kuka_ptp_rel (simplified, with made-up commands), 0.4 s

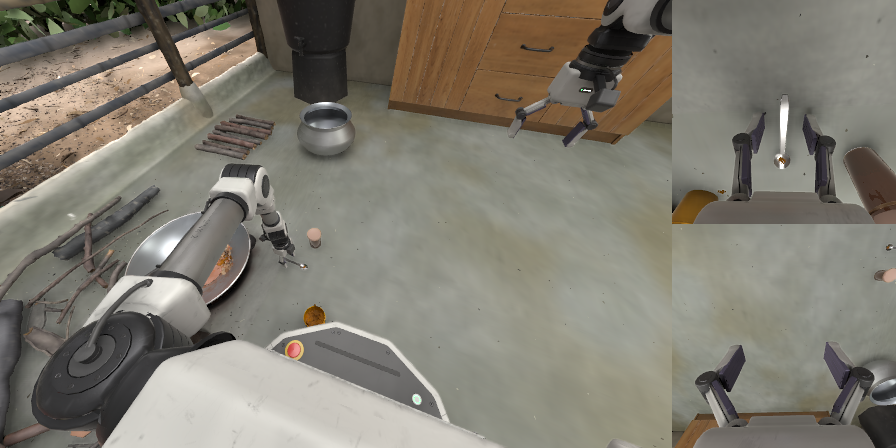R joints 134 0 49 0 -84 0, 679 -248 624, 0 0 -100, 0 100 0, 96. L joints 84 16 73 17 -11 -128, 506 378 16, -1 -3 -100, 100 -9 0, 50. Torso joints 97. Camera 125 24 902, 57 19 -80, 32 -95 0

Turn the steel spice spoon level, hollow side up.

L: PTP_REL {A1 1.34, A2 0.26, A3 1.44, A4 -1.47, A5 0.24, A6 1.14}
